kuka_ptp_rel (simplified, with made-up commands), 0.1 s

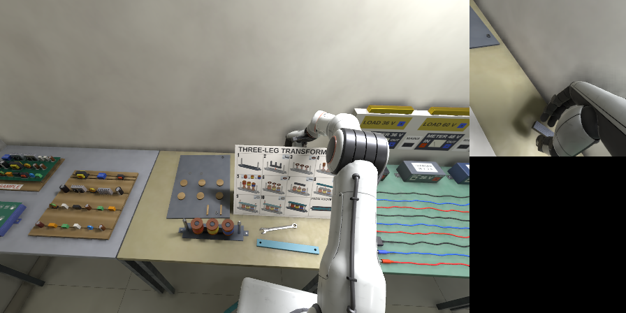R joints 2 58 65 13 43 -61, 804 44 61, -17 -10 -98, 83 52 -19, 28, tips 21 42 176, 33 91 178, 9 91 178, -14 57 94, -31 55 85. Torso joints 593. Base. Camera 21 174 859, 67 15 -73, 22 -98 0

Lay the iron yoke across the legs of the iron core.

PTP_REL {A1 0.00, A2 0.15, A3 0.30, A4 0.90, A5 -0.92, A6 -0.45}
